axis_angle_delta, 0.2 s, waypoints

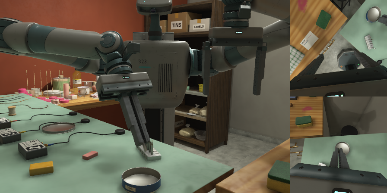R 685 -72 985, 53 30 -80, 46 -88 -3, 6. L 561 174 1079, 0 0 -100, 0 -100 0, 128. Camera 1249 -84 1184, -98 3 -17, 3 100 1

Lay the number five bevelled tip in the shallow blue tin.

right position: 3.9 -0.3 -2.2; rotation: 0.37 -0.89 0.27 11.3; gripper: 0.0
left position: 0.0 0.0 0.0
